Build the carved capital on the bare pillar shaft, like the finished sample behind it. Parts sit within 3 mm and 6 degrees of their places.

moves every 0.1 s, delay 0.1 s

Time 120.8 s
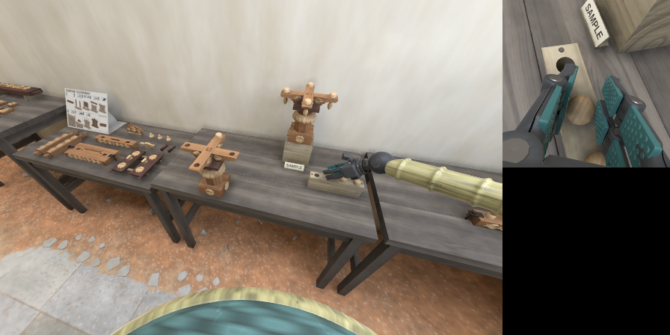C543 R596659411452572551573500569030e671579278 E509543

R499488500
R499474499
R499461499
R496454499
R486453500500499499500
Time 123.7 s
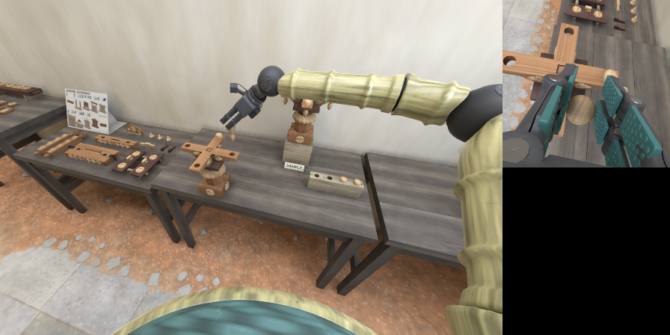C543 R476589414437572528540500591030e614542333 E509543

R447499500500495501500
R450502501501495500500
R454505501501495500500
R462510500500496501500
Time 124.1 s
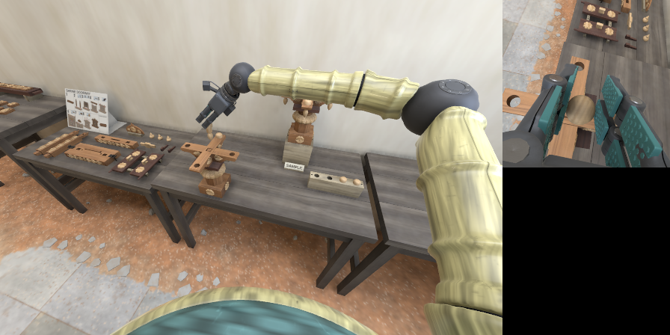C543 R453588414435572523533500594030e595543341 E509543

R472514500500497501500
R483516500
R491516500
R497510500
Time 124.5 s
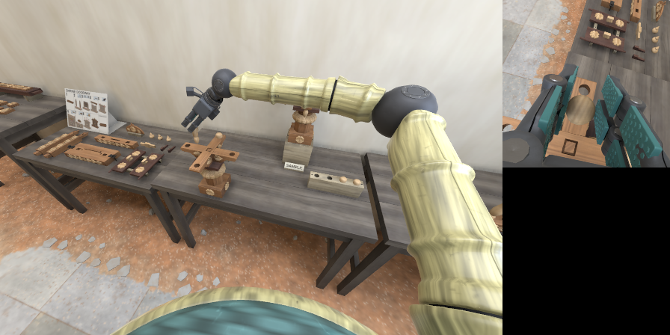C543 R440594414433572519528500596030e584548346 E509543

hold
hold
hold
hold
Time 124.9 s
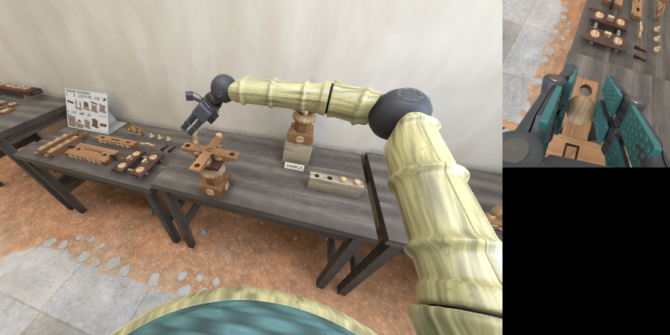C543 R439596414433572520528500596030e583549346 E509543

hold
hold
hold
R500500500
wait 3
R490500505
R480501510
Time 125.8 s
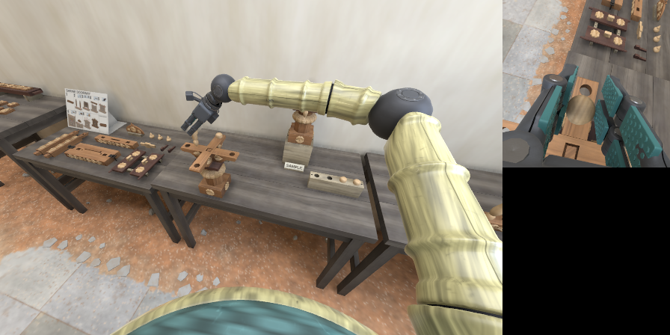C543 R439596415433572520528500596030e581550347 E509543

R474503512
R475503512
R482506509
R489511506
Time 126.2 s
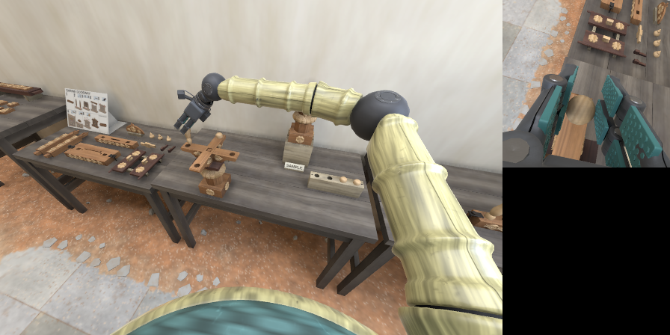C543 R429597419433572519528501596030e573551349 E509543

R495517503
R498520500
R500522499
R500523500
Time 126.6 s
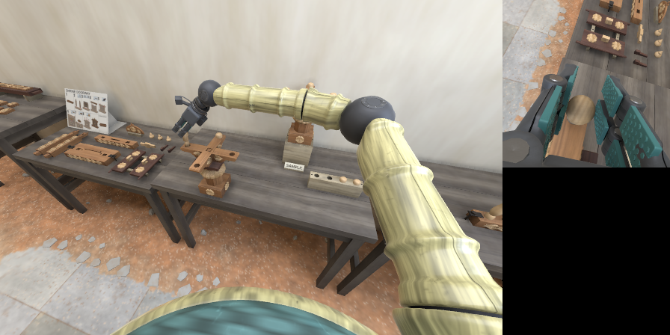C543 R426605421433572520528500596030e569557350 E509543

R500522500
R500519500
R501515500
R500509500
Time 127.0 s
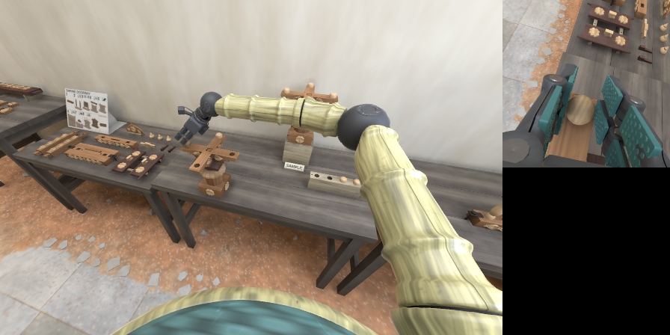C543 R426615421433572519528500596030e569561351 E509543

R500504500
R500501499500500500515
hold
R500499500
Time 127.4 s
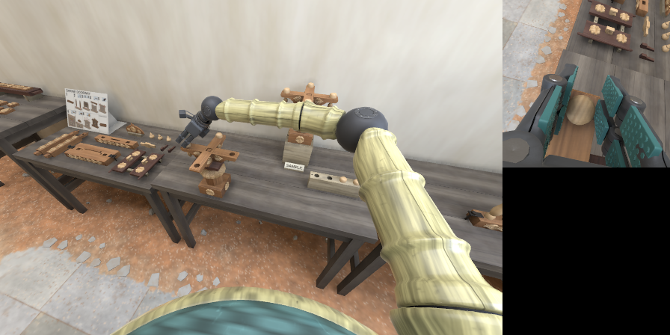C543 R426617421433572520528500596044e569562351 E509543

hold
hold
hold
R502493499
R506486498
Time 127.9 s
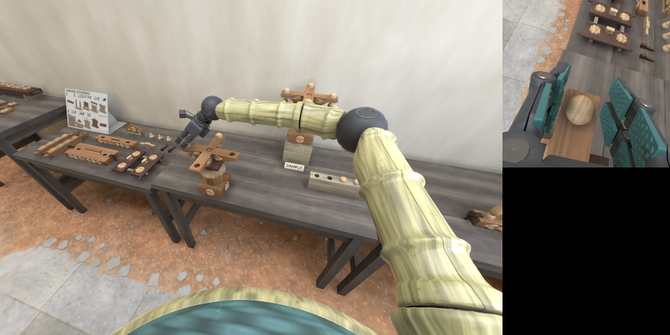C543 R426616421433572520528500596045e569562351 E509543

R511478497
R516474496
R529475495500502500500e528478492
R542479494500503500500
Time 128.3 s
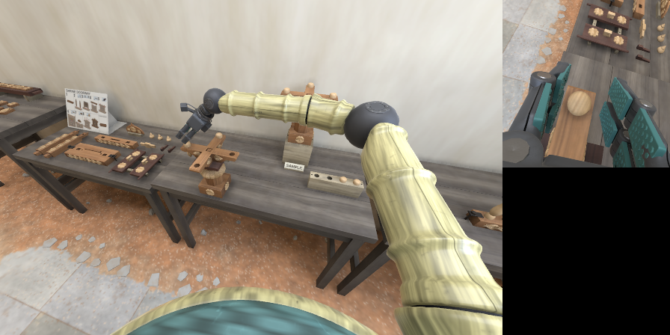C543 R431608420433572520528500596045e574557350 E509543

R551485493500503500500
R553492493500504500504
R553497494500504500500
R553499494500504500500
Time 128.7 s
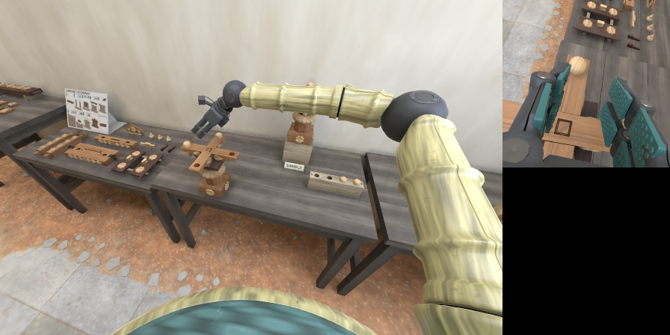C543 R451601417434571524534500594047e593549344 E509543

R554502494499504500500
R554504494499504500500
R554505494500504500500
R553505494500504500500
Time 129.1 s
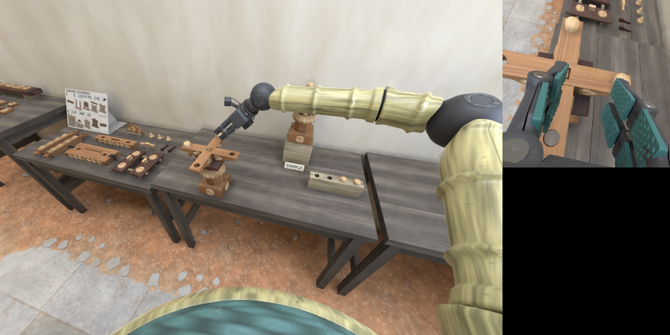C543 R475601414435571528540500592049e614548335 E509543

R553506494499504500500
R553507495499504500500
R552509495500504500500
R552509495500504499500
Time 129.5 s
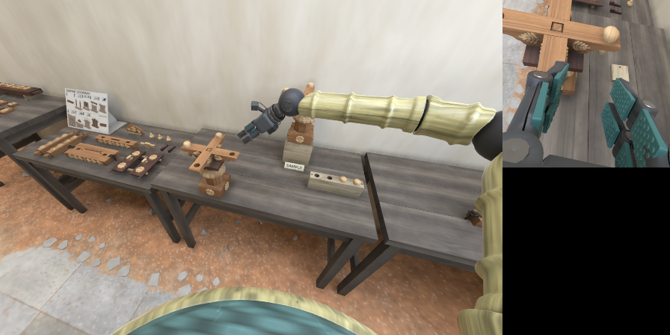C543 R499604412437571532546500589050e632550323 E509543

R552510495500504499500
R552510495500504500500
R552512494500504500500
R552512495500504500500
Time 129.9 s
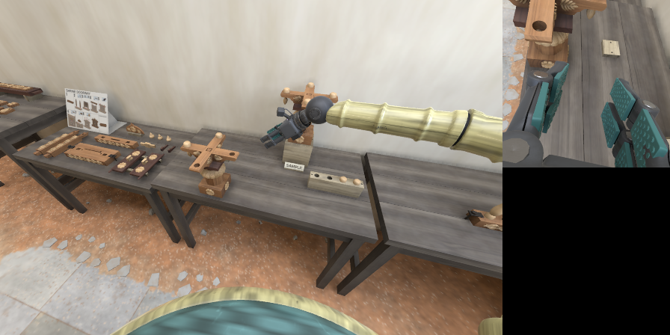C543 R522608409439570537552500586050e647553310 E509543

R551512495500504500500
R551514495499504500500
R551515495499504500500
R551515496500504500500
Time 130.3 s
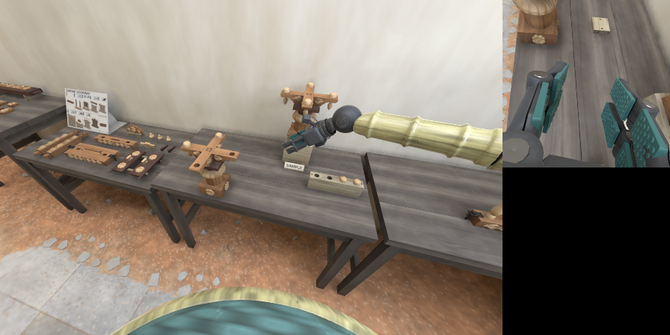C543 R545614407441570540557500582049e660558296 E509543

R551515496500504500500
R551517496500504500500
R550518496500504500500
R549518496500504500500
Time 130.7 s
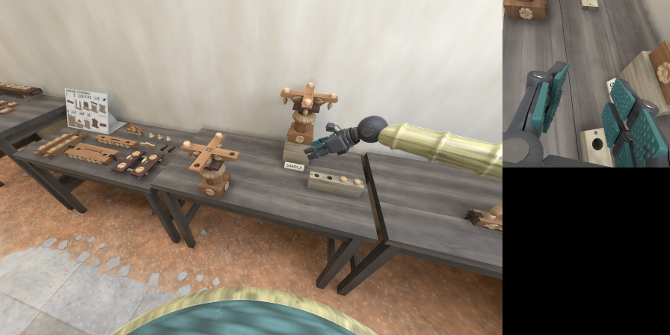C543 R568621405444570544562500579049e669564282 E509543

R549520496500504499500
R549522497500504499500
R548522498501505500500
R546524498501505500500
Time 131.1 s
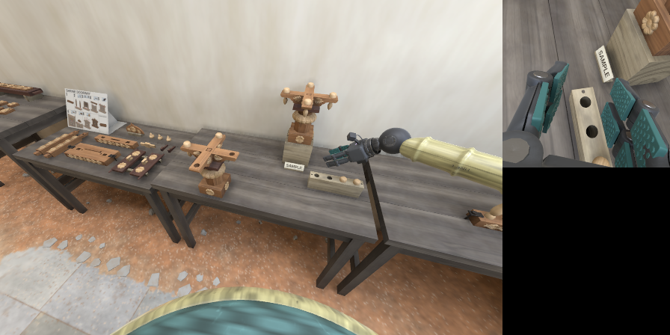C543 R593631403447570548567500574049e676570267 E509543

R541524498500504500500
R534524500500504500500
R527524502500504500500
R519523502
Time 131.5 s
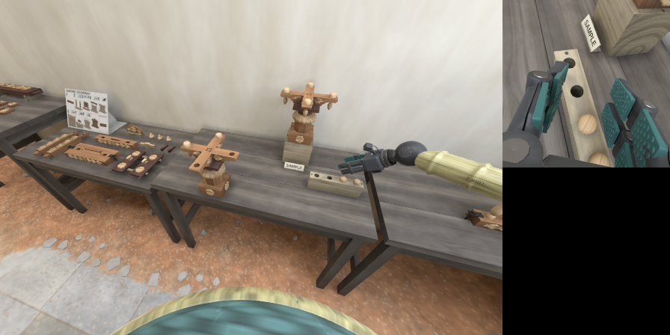C543 R610642402450569552572500570050e678575262 E509543

R511520503
R504518503
R500510503
R499503501
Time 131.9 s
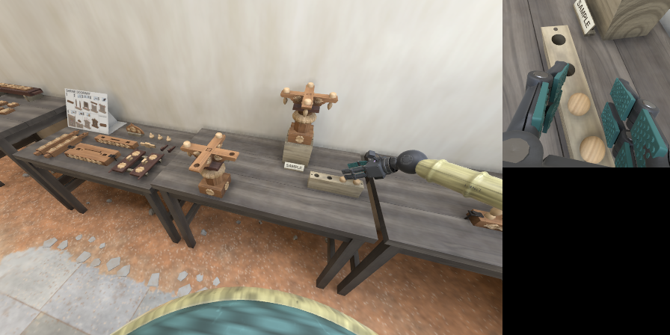C543 R614650403450569552572500569050e677577263 E509543

hold
hold
hold
hold
R498499499
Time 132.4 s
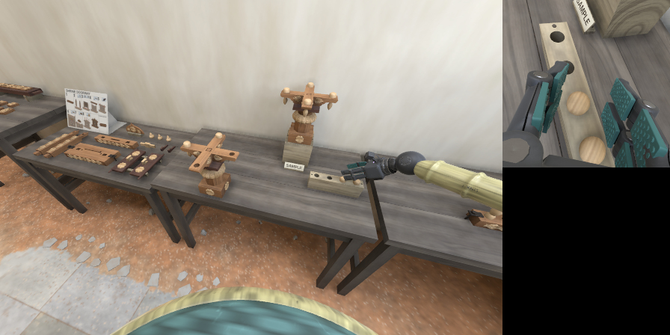C543 R614651404450569552572500569049e677578263 E509543

hold
hold
hold
R496508503
R494516506
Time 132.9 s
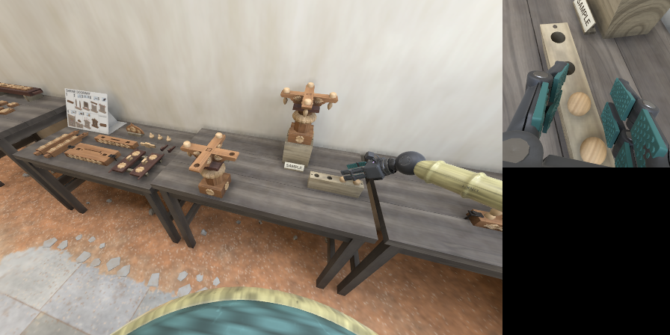C543 R614651404450569552572500569050e677577263 E509543

R494516506
R496511504e498506505
R497508502e498506505
R497507502e499504502
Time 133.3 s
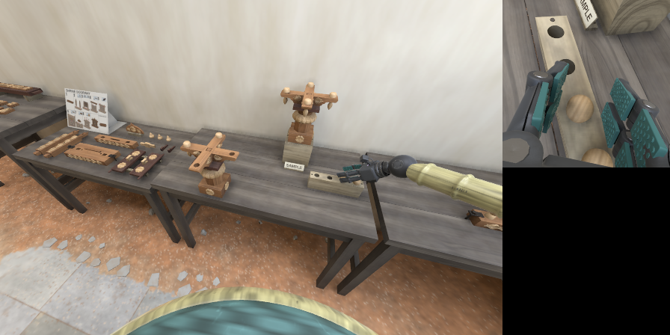C543 R612657406450570552572500569050e676580267 E509543

Re499502502
hold
hold
R500500499500501500460
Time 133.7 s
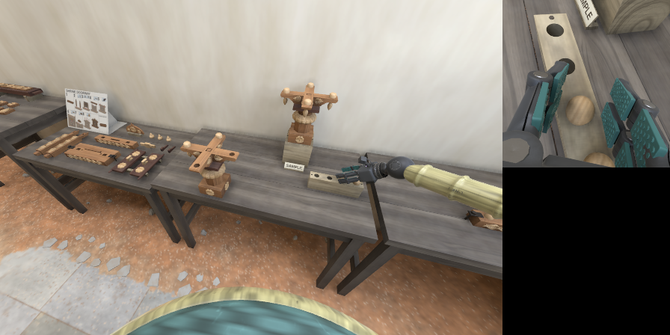C543 R611659406450569552572500569050e676581268 E509543

R500500500500501500460
R499500500500500500460
R499499500500500500466
hold
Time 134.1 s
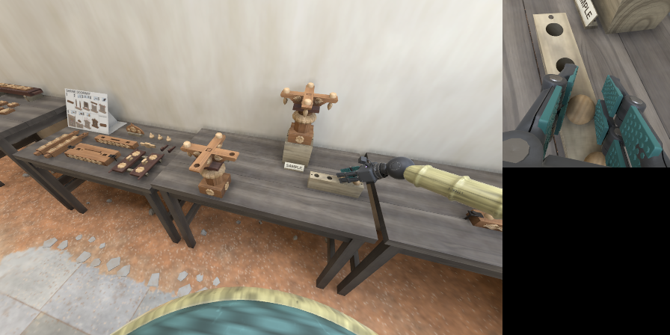C543 R611659406451569552573500568030e676581268 E509543

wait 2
R499488500
R499474500
R498460499
R494453499500499500500
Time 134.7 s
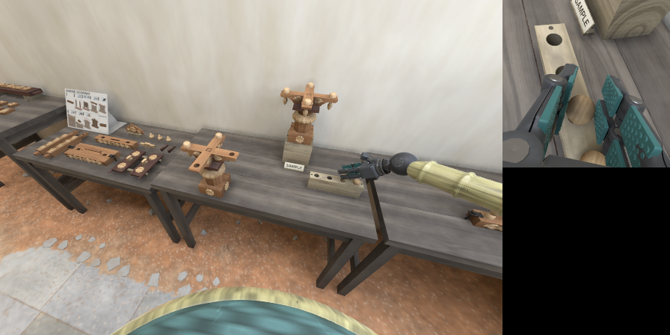C543 R611649406451569553573500568030e676577266 E509543

R479456499500496500500
R463463498500494500500
R454469497500493500500
R451472496500493500500
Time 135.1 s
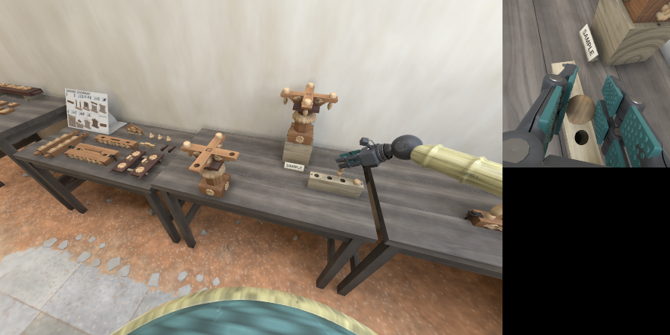C543 R600634406448569550569500573030e676572267 E509543

R450474496500493500500
R449476497500494500500
R449477497500494500500
R449477496500494500500e488491523
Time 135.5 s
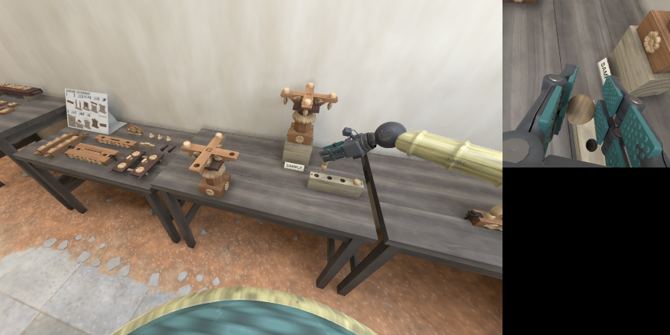C543 R579623404444570544562500579030e673567275 E509543

R448478496500494500500
R448479496500494500500
R448478497500494500500
R448479496500494501500
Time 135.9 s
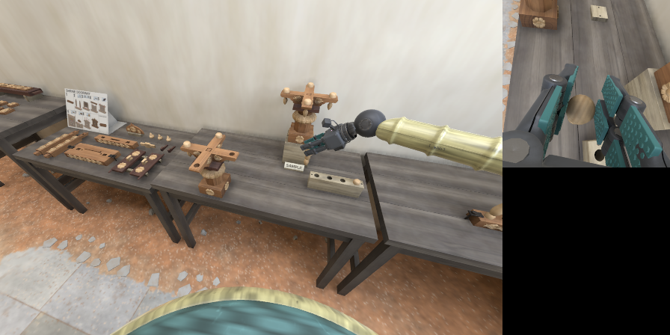C543 R556613403440570539554500584030e667561286 E509543

R448480496500494501500
R448480496500494500500
R448481496500494500500
R447482496500494500500
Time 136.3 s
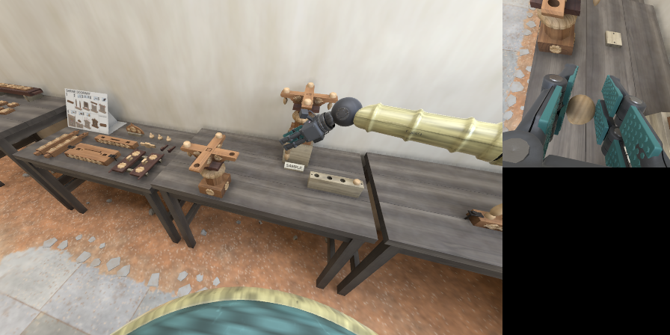C543 R531604401436570533545500589030e655554301 E509543

R447482496500494500500
R448483496500494500500
R450485496500494501500
R453488497500494501500
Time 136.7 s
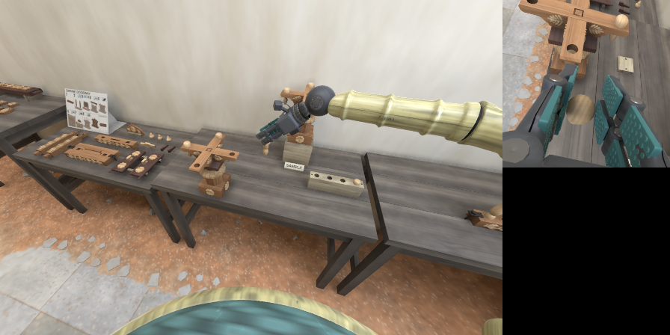C543 R510597400434570527538500593030e646549310 E509543

R459492497500495500500
R466496497501495500500
R475501498501496500500
R483506499500497501500
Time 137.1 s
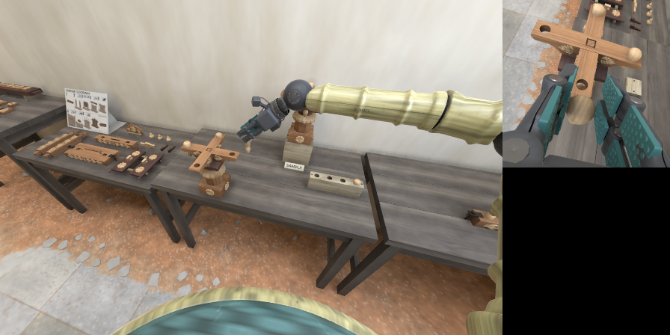C543 R493594399432570522530499595030e633547321 E509543

R491505499
hold
hold
hold
